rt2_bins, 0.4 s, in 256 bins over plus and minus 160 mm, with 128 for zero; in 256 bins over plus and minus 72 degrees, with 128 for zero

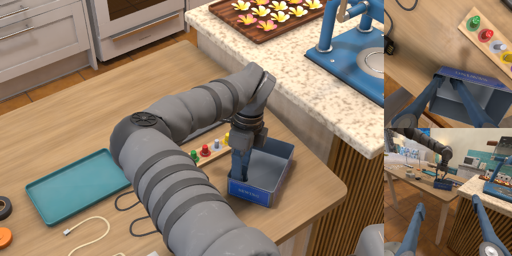R 400 -249 146, 53 83 -18, 82 -45 34, 124. L 572 184 31, -14 9 -99, 86 -49 -16, 12. Camera -194 350 935, 72 -6 -69, -10 -99 -2

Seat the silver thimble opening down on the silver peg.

0 128 128 128 128 128 128 0 126 124 127 128 128 128 231
